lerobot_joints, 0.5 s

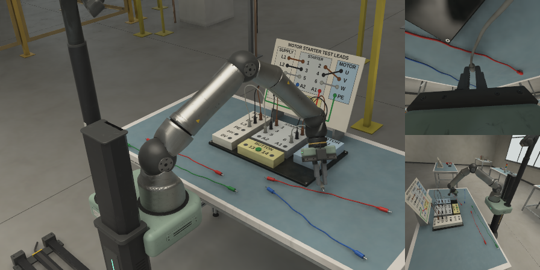R joints 14 51 -9 88 -28 57 -49, 511 -287 893, -36 -41 -84, 74 -67 1, 12. Torso joints 565. Base. Camera -709 -1002 1888, 60 63 -49, 70 -71 -7
{"j1.pos": 13.8, "j2.pos": 51.1, "j3.pos": -8.8, "j4.pos": 87.9, "j5.pos": -28.1, "j6.pos": 57.5, "j7.pos": -49.4, "grip.pos": 11, "t1.pos": 565.1, "forward.pos": 0.0, "left.pos": 0.0, "turn_left.pos": 0.0}

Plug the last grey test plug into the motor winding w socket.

{"j1.pos": 25.2, "j2.pos": 38.4, "j3.pos": 1.1, "j4.pos": 89.8, "j5.pos": -14.8, "j6.pos": 56.4, "j7.pos": -62.6, "grip.pos": 0, "t1.pos": 565.0, "forward.pos": 0.0, "left.pos": 0.1, "turn_left.pos": 0.0}
